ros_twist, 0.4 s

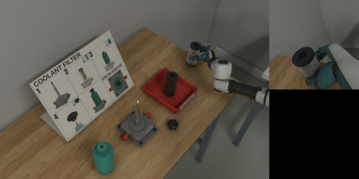R 478 -714 936, 79 -29 -54, -34 -94 0, 46, tips 15 18 124, 24 78 126, 6 78 125, -10 41 57, -21 40 52. Base. Camera 494 368 1945, 16 -61 -78, -96 -26 0

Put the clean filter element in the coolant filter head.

twist: {linear: {x: 0.060, y: 0.156, z: 0.165}, angular: {x: 0.00, y: 0.00, z: 0.26}}
gripper: {position: 0.031}
thumb: {thumb_x: 0.000, thumb_y: 0.000, thumb_z: 0.000}
index: {index_x: 0.000, index_y: 0.000, index_z: 0.000}
middle: {middle_x: 0.000, middle_y: 0.000, middle_z: 0.000}
ring: {ring_x: -0.002, ring_y: 0.004, ring_z: -0.001}
little: {little_x: -0.001, little_y: 0.002, little_z: -0.002}
cmd_vel: {linear: {x: 0.000, y: 0.000}, angular: {z: 0.000}}
